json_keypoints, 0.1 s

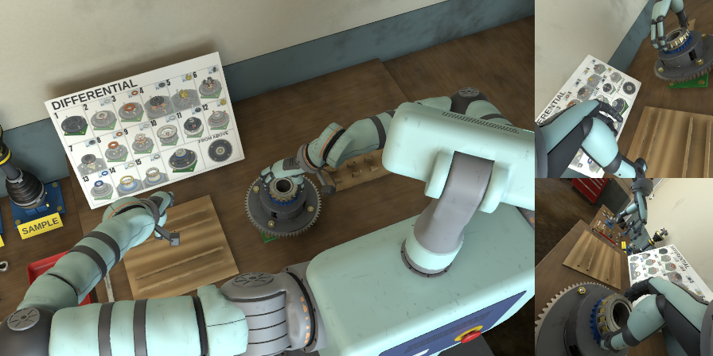R 382 52 149, 3 1 -100, 50 86 2, 63, tips 13 2 105, 18 78 106, 4 78 105. L 390 324 172, 0 0 -100, -86 50 0, 44, tips 12 -1 100, 13 -78 101, 5 -37 62. Base. Camera -173 298 1180, 49 -18 -85, -37 -93 -1
{"right": {"points": [378.3, 51.2, 268.8, 361.3, 15.9, 148.0, 403.0, 87.7, 149.7], "thumb": [12.7, 2.2, 105.0], "index": [18.1, 77.9, 106.1], "middle": [3.6, 77.8, 105.1]}, "left": {"points": [389.6, 324.4, 292.3, 361.9, 339.9, 172.3, 417.2, 307.8, 172.4], "thumb": [12.5, -0.7, 99.6], "index": [12.5, -77.7, 100.8], "middle": [5.4, -36.9, 62.1]}, "base": [0.0, 0.0, 0.000]}

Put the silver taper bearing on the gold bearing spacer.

{"right": {"points": [378.9, 50.8, 268.3, 365.6, 21.8, 147.7, 400.0, 81.1, 149.1], "thumb": [12.7, 17.2, 105.0], "index": [17.1, 68.9, 107.2], "middle": [3.6, 70.8, 105.1]}, "left": {"points": [389.4, 324.4, 292.4, 362.0, 339.9, 172.3, 416.9, 308.0, 172.5], "thumb": [12.4, -0.6, 99.6], "middle": [5.4, -36.9, 62.2]}, "base": [0.0, 0.1, 0.000]}
